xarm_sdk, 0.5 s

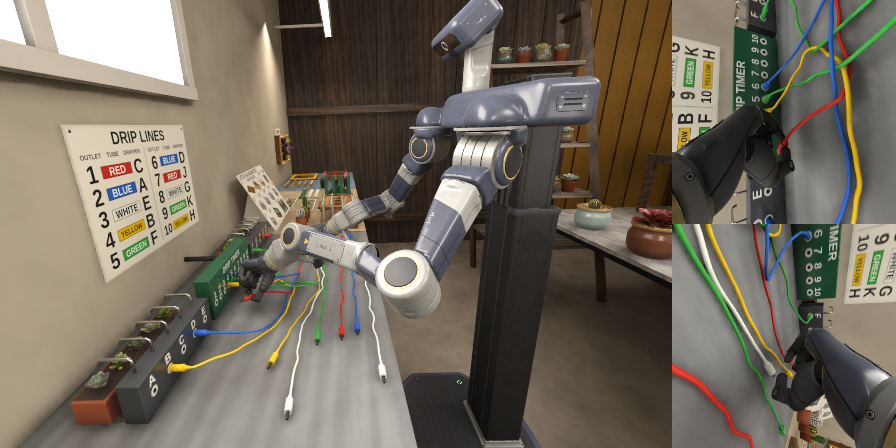R 473 -209 28, 16 -64 -75, 97 24 0, 9, tips 18 30 106, 17 65 108, 7 43 74, -10 40 66, -21 39 59. L 624 121 31, 46 33 -82, -58 82 0, 2, tips 18 -34 106, 18 -58 108, 6 -45 63, -10 -43 56, -22 -41 51. Base. Camera 366 846 458, 3 -95 -30, -100 -2 -4
right.set_servo_cartesian([472.7, -209.2, 28.3, 179.7, 41.0, 103.7])
right.set_gripper_position(80)
right.move_thumb(17.9, 29.9, 106.5)
right.move_index(17.5, 64.7, 108.1)
right.move_middle(6.7, 43.1, 73.8)
right.move_ring(-9.9, 40.3, 66.1)
right.move_little(-21.3, 39.4, 59.3)
left.set_servo_cartesian([624.4, 120.7, 30.8, -180.0, 34.5, -144.9])
left.set_gripper_position(21)
left.move_thumb(17.6, -34.0, 106.1)
left.move_index(18.4, -57.6, 107.8)
left.move_middle(6.2, -45.3, 62.6)
left.move_ring(-10.1, -43.2, 56.0)
left.move_little(-21.7, -41.4, 50.8)
base.move(0.0, 0.0, 0.0)

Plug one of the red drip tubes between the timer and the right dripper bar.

right.set_servo_cartesian([472.5, -209.1, 28.4, 179.7, 40.9, 103.7])
right.move_thumb(17.8, 30.0, 106.5)
right.move_index(17.3, 64.7, 108.1)
right.move_middle(6.6, 43.8, 73.4)
right.move_ring(-10.0, 40.4, 66.2)
right.move_little(-21.1, 39.4, 59.4)
left.set_servo_cartesian([630.2, 92.1, 63.5, -183.2, 36.5, -153.3])
left.set_gripper_position(0)
left.move_thumb(18.7, -44.1, 101.9)
left.move_index(20.7, -47.6, 102.8)
left.move_middle(6.2, -45.3, 62.5)
left.move_ring(-10.3, -43.5, 55.7)
left.move_little(-21.3, -41.3, 50.8)
